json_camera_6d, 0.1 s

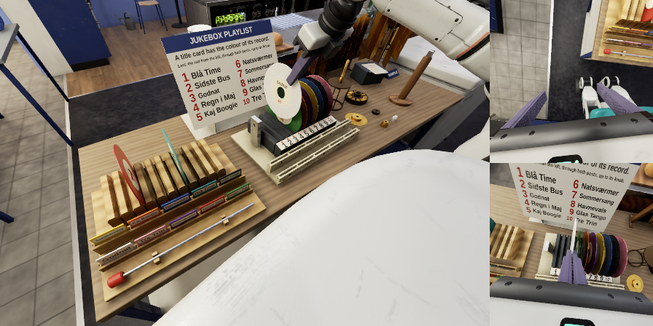R 138 -242 575, -27 30 92, 82 -43 38, 1. L -343 240 108, 0 66 75, 68 -55 49, 128. Base. Head -41 49. Camera 1302, 0 -66 -75
{"right": {"position": [0.138, -0.242, 0.575], "rotation": [-0.504, -0.855, 0.126, 0.820, -0.427, 0.381], "gripper": 0.001}, "left": {"position": [-0.343, 0.240, 0.108], "rotation": [-0.737, -0.507, 0.447, 0.676, -0.551, 0.488], "gripper": 0.128}, "base": [0.000, 0.000, 0.000], "head": [-0.709, 0.848]}

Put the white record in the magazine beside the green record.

{"right": {"position": [0.139, -0.230, 0.592], "rotation": [-0.502, -0.856, 0.123, 0.821, -0.427, 0.379], "gripper": 0.000}, "left": {"position": [-0.343, 0.240, 0.108], "rotation": [-0.737, -0.507, 0.448, 0.676, -0.551, 0.489], "gripper": 0.128}, "base": [0.000, 0.000, 0.000], "head": [-0.709, 0.846]}
